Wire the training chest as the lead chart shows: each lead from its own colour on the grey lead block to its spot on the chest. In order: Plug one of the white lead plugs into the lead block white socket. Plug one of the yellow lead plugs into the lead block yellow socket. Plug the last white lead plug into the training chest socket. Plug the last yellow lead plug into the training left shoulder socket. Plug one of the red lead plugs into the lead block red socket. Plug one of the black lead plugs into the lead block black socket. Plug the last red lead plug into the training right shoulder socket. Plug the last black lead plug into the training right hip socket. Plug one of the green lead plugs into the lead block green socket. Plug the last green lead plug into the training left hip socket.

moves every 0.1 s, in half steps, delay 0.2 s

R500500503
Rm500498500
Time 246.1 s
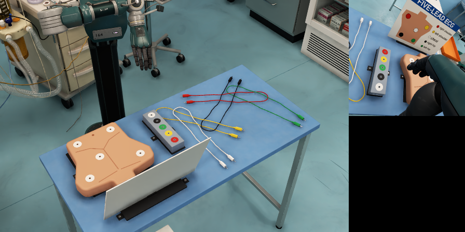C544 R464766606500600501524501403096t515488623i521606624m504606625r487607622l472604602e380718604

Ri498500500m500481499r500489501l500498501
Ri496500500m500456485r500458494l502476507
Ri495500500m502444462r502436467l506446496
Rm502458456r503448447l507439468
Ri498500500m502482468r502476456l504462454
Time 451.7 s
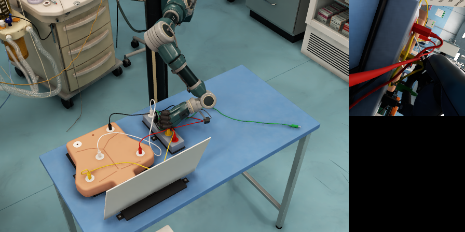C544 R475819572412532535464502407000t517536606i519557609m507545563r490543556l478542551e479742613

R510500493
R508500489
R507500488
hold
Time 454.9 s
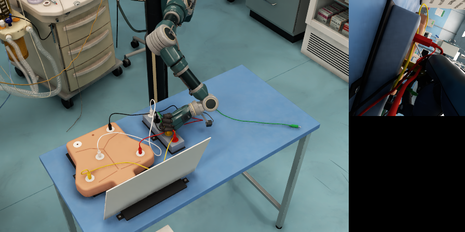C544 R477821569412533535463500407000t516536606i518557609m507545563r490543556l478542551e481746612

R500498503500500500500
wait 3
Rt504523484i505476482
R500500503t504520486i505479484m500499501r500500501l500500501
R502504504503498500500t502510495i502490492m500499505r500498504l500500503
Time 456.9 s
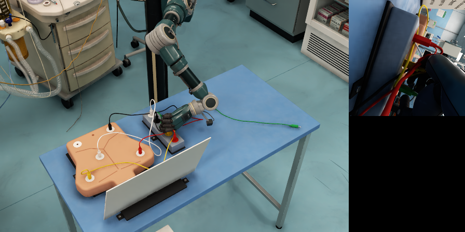C544 R478821569414538534464501407010t518530606i517566608m506543577r490540566l479540558e480744612

R498492503490500473500i500499500m500500498
R498494503493500480500
R500496503m500500498
hold
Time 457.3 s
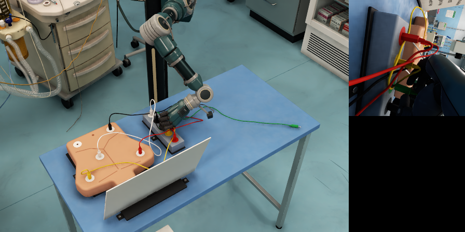C544 R478820569423556530464502407008t518531606i518564608m506543576r490540566l479539559e475735616

hold
Ri500499500
Rt500505500i501495500
hold
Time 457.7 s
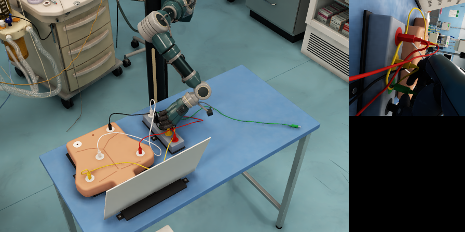C544 R478820569426560530465502407008t518531606i518564608m506543574r490540566l479539559e473733617

Ri501495500
Ri500495500
Rt500497499i500499499
Rt501507495i502491494m500500498r500500498l500500499
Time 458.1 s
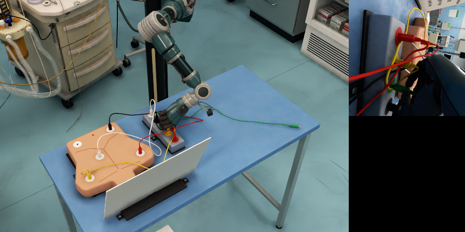C544 R478820569426560530465502407001t518535607i519559608m506543574r490540566l479539559e473733617

Rt502516489i504484488m500500497r500500497l501500497
Rt503522486i505479485m500500497
Rm500500497r500500497l501501497
Rt502522486i505477484m500500497r500500497l501501498
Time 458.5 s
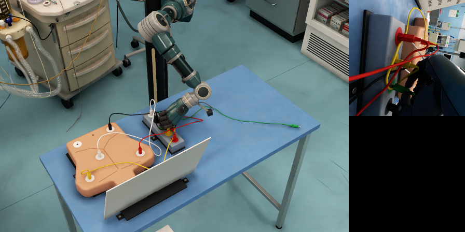C544 R478820569426560530465502407001t518534606i518558608m506543572r490540564l479539557e473733617

Rm500500497l500500498
Ri505477483m500500497r500500497l500500498
Rt502522485i505477482m500500497l500500498
hold
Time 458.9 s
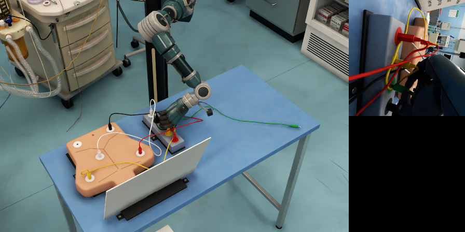C544 R478820569426560530465502407001t518535606i518558609m506543568r490540561l479540555e473733617

Rm500500497r500501497l500501498
R500498503
R500492503
R499486502m500501499r499501499l500501499
R499478502
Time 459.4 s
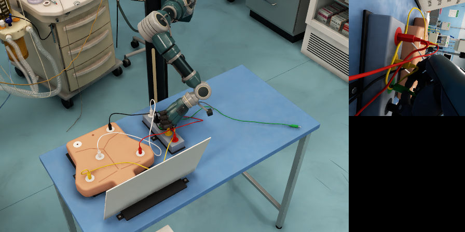C544 R478820569426560530465502407001t518535606i519558609m506543564r490541557l479541552e473733617

R500468503
R500460503i505477481m500501499r500502499
R498452503e484484511
R495450506
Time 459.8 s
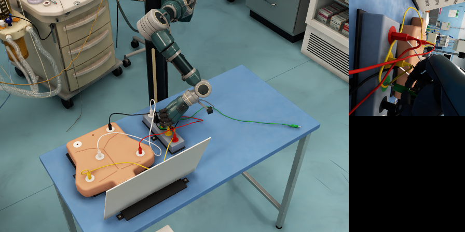C544 R478816570426560530465502407001t519535606i519558609m506544563r490541557l478542551e472731618

R492460511
R489474519
R490488517
hold
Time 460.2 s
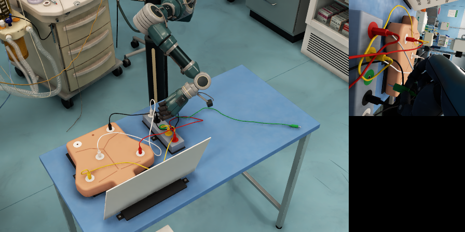C544 R477807570426560529465502407001t518535606i519558609m506545562r490543556l478542551e469726621

R499500504
hold
hold
R502502501
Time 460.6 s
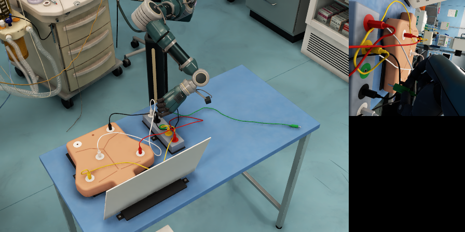C544 R476806572426560530465502407001t518535606i519558609m506545562r490543556l478542551e468724622

R505518496
R510536490
R514542488
R513540490
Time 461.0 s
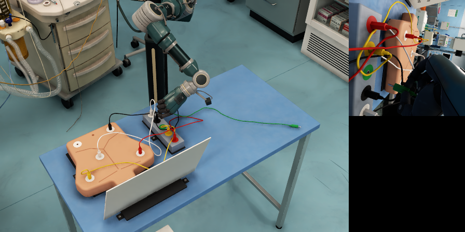C544 R476808572426560530464502407001t518535606i519558609m506545562r490543556l478542551e468725621

R511534496
R506528502
R506516509
R508504516
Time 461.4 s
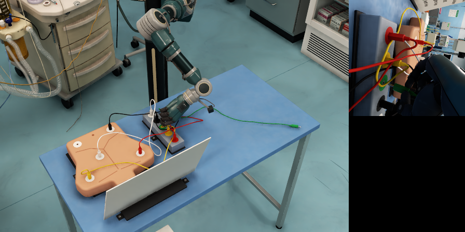C544 R479816570426560530464502407001t518535606i519558609m506545562r490543556l478542551e472731618

R512498521
R515498523t501522486i505477480
R520498520
R523498517
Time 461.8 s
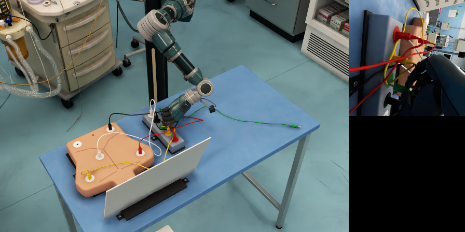C544 R480818572426560529465502406001t518535606i519558609m506545562r490543556l478542551e473732617

R526500509e506522492
R526498505
R518490499
R507478498
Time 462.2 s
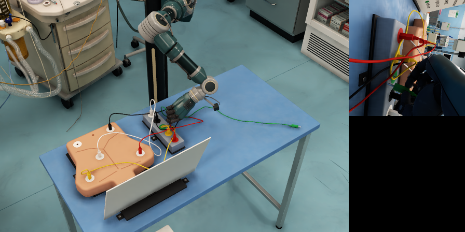C544 R485818575426560529465502406001t518535606i519558609m506545562r490543556l478542551e474734616

R492470497
R481468496
R468476489
R460490483
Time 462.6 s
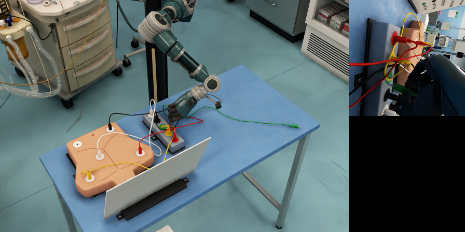C544 R486814574426560530465502407001t518535606i519558609m506545562r490543556l478542551e473734616

R461504481
R473512485
R486510492
hold
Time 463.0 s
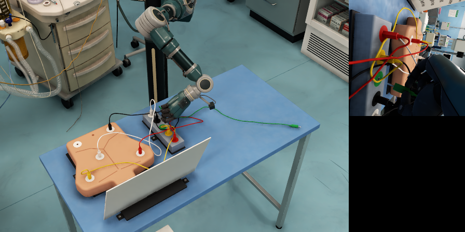C544 R479812570426560530464502407001t518535606i519558609m506545562r490543556l478542551e471730619

hold
hold
R496508502
R494518501
R493524500
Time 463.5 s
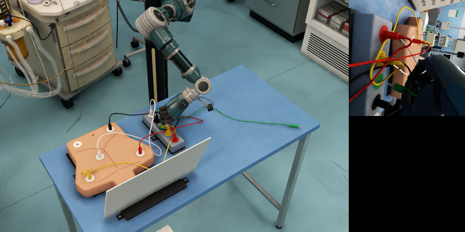C544 R478813569426560530465502407001t518535606i519558609m506545562r490543556l478542551e471730618

R494520501
R489512504
R482504507
R482498511
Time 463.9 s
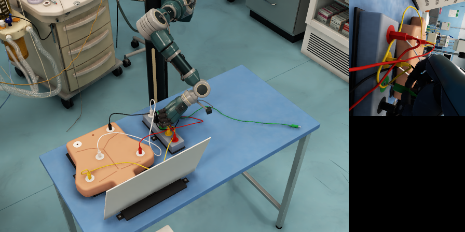C544 R477818569426560530465502407001t518535606i519558609m506545562r490543556l478542551e472731618

R487498515e489500504
R496500522
R505498526
R517498527t502521487
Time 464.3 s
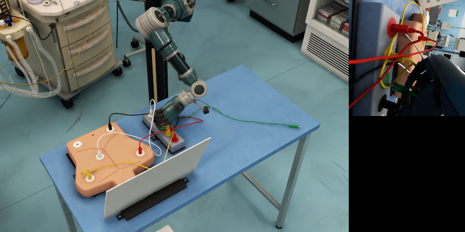C544 R473818571426560529465502406001t518535606i519558609m506545562r490543556l478542551e471730619

R525498523
R534500518
R538500513
R540502507
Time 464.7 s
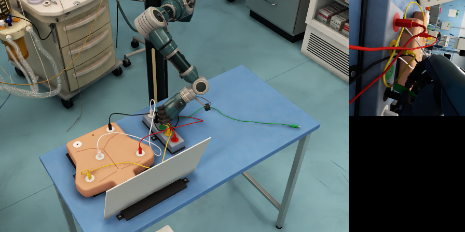C544 R476818575426560529465502406001t518535606i519558609m506545562r490543556l478542551e470730619

R536502502
R530500497
R522500494
R512500497
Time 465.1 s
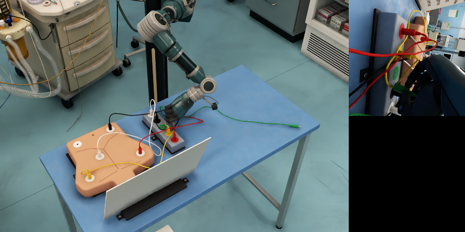C544 R484819576426560530464502407001t518535606i519558609m506545562r490543556l478542551e473734617

hold
hold
hold
R507498498
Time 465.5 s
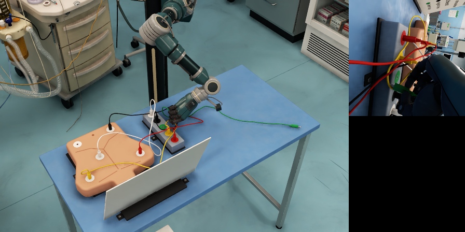C544 R487819575426560530465502407001t518535606i519558609m506545562r490543556l478542551e475736615

R515500493
R517500487
R512498487
R504488488i505477479
R493478492
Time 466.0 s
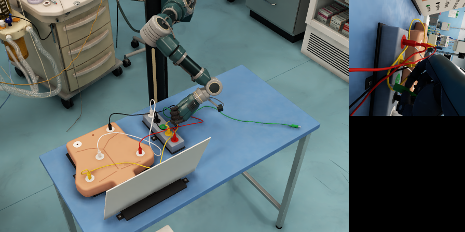C544 R489819574426560530464502407001t518535606i519558609m506545562r490543556l478542551e476738615

R485470497
R483468503
R478468506
R474470505
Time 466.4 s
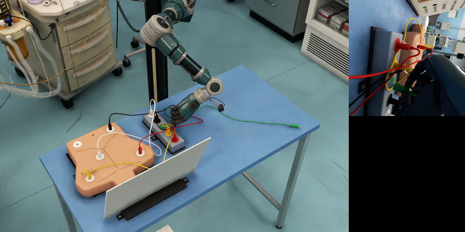C544 R489815571426560530465502407001t518535606i519557609m506545562r490543556l478542551e475736615

R468478503e480482513
R466486502
R479494502
hold
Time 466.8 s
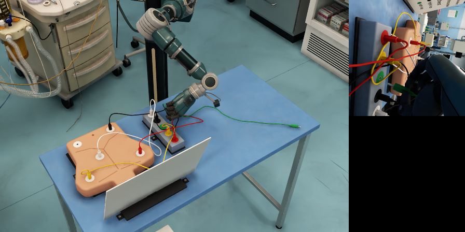C544 R484810572426560530464502407001t518535606i519557609m506545562r490543556l478542551e471731618

R500500503
hold
R499502502
R492514497
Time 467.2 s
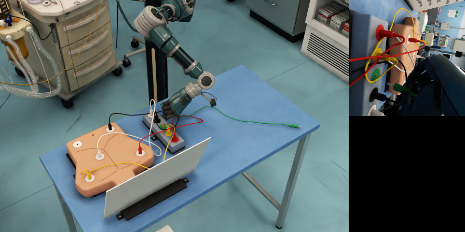C544 R481809572426560530465502407001t518535606i519557609m506545562r490543556l478542551e470729619

R488530493
R486538492
R490536493
R492526497
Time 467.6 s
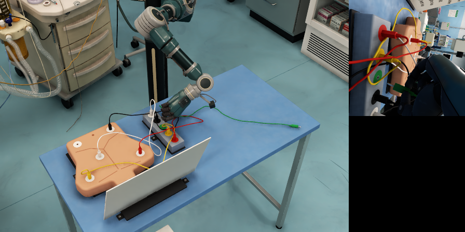C544 R480812571426560530464502407001t518535606i519557609m506545562r490543556l478542551e471730619

R493516502
R489506512
R487500520
R487498528
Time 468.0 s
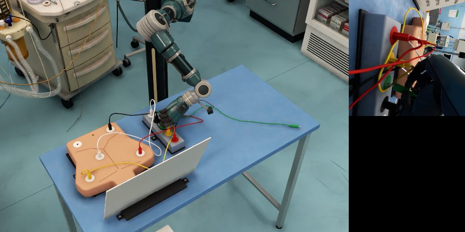C544 R478818570426560530465502407001t518535606i519557609m506545562r490543556l478542551e472732617

R489498529
R490500530
R491498526
R490498507
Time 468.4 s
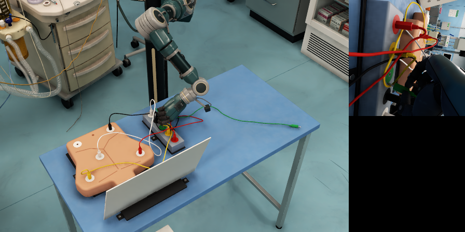C544 R475818574426560529465502406001t518535607i519557609m506545562r490543556l478542551e471730619

R490498487
R489500472e499514494
R488500469
R490498470t503524483i505477482
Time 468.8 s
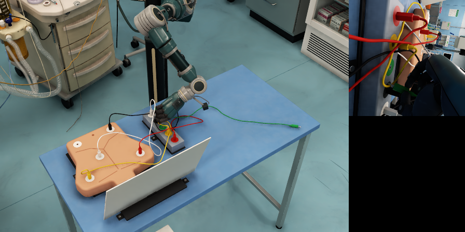C544 R473818576426560530464502407001t518535607i519557609m506545562r490543556l478542551e470728620

R495498476
R510496487
R521496498
R522496507
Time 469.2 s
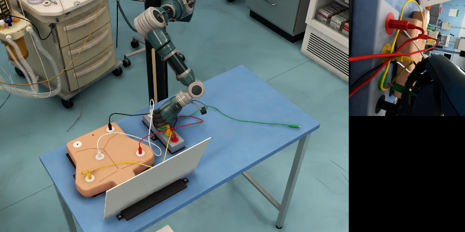C544 R471818569426560530464502407001t518535606i519558609m506545562r490543556l478542551e470730619

R518496509
hold
hold
R500498503t504523485i506475480
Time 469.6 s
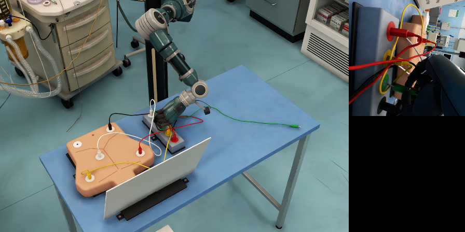C544 R475818569426560530465502407001t517536606i518558610m506545562r490543556l478542551e471731618

hold
R500500503500500503500
R506500502499500514500
R512500501498500526500
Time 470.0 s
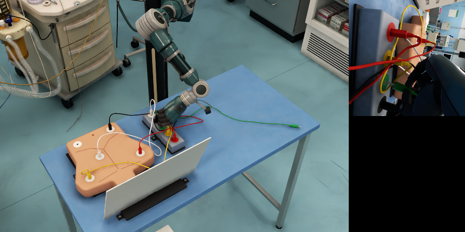C544 R476817570426560530465502407000t518537605i518558610m506545562r490543556l478542551e471731618

R514500501497500530500
R512500501497500528500
R506500502498500516500
R503500502500500507500
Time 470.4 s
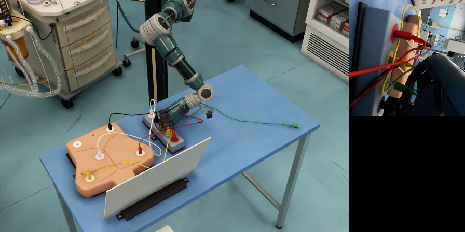C544 R477817569418549529465496407000t518537605i518558610m506545562r490543556l478542551e476737615

R499498502
hold
hold
hold
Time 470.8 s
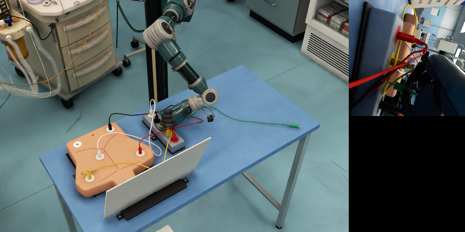C544 R478817569414542529465493407000t518537605i518558610m506545562r490543556l478542551e478740613

R492500507
R486502509
R487500508
R494500505
hold
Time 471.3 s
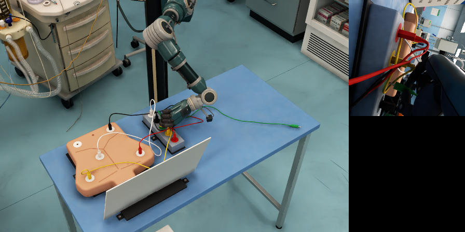C544 R477818570414542529465493407000t518537605i518558610m506545562r490543556l478542551e478739613

R500500503
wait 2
R502500501
hold
R502502501
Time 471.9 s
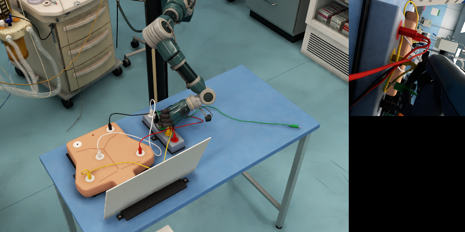C544 R476818570414542529465493407000t518537605i518558610m506545562r490543556l478542551e478739614

R500504503
R500506503
hold
R502502501
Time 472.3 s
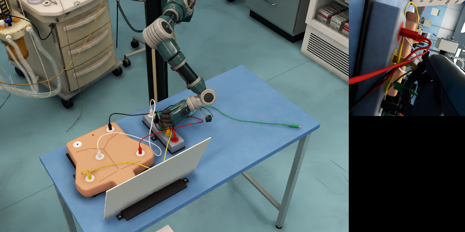C544 R476818570414542529465493407000t518537605i518558610m506545562r490543556l478542551e478740613

R504500501
R506502499
R507502498
R508502499
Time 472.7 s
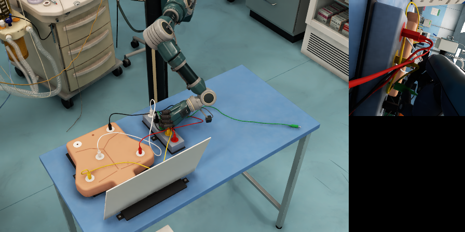C544 R477819570414542529465493407000t518537605i518558610m506545562r490543556l478542551e478740613

R508502499
hold
hold
hold
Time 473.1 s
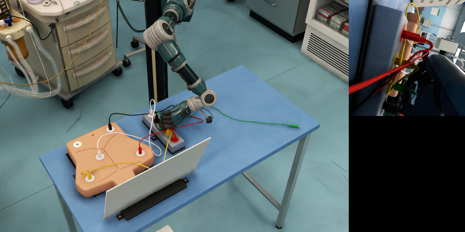C544 R477819570414542529465493407000t517537606i518558610m506545562r490543556l478542551e479741613

R504506501
R504512501
R504516501
R506516502
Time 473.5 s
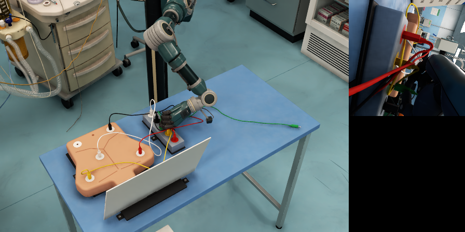C544 R477819569414542529465493407000t517537606i518558610m506545562r490543556l478542551e479741613

R505518504
R505520504
hold
R502516504
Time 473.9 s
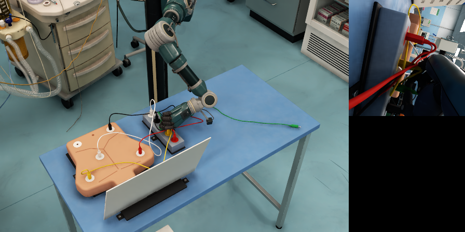C544 R477821569414542529465492407000t515537605i518558610m506545562r490543556l478542551e480743612

R500516503
R503516500
R504514501
R508514503
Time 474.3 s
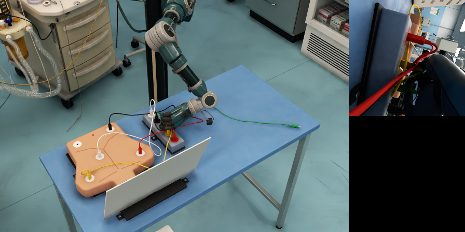C544 R477821569414542529465492407000t514537605i518558610m506545562r490543556l478542551e480743612

R506514505
R507514508
R504514508
R501514508
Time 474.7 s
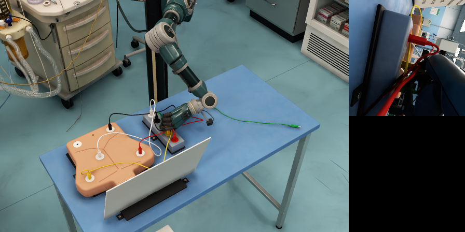C544 R478822569414542529464492407000t514537605i518558610m506545562r490543556l478542551e480744612

hold
R501516506
R502512504
R500508503
R502506501
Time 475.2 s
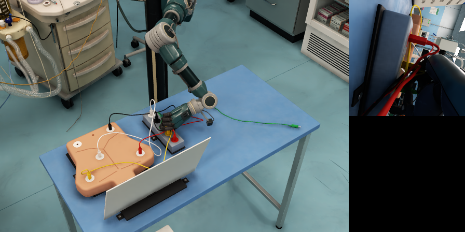C544 R478822569414542529464491407000t514537605i518558610m506545562r490543556l478542551e480744612

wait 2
R500506503t506521487i506477482m500500501r500500501
R500504503t505510495i503488490m500499505r500499502l501498502
Rt503497501i500502496m500498510r500499505l501498505
R500502503t503492502i500508498m500500508r500498505l501498508
Rt503491502i499508499m500500508r500499504l500499506
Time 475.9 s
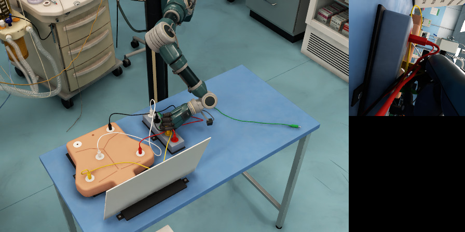C544 R478822569414542529465492407000t514537605i518558610m506545564r490543557l478541551e480743612

R500498503t501492501i499508500
R503496502t500497500m500500505r500500502l500500502
R506494499r500500502
R511492498t500501500r500500502
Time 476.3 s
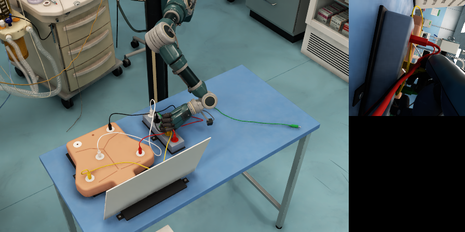C544 R478822569414543529465493407012t518528607i517566608m506543574r490541562l479539559e480743612

R517482497r500500502
R521460498500500497500m500500499
R524434498498500493500i500499500m500500498r500499501
R538412499495500484500r500499501
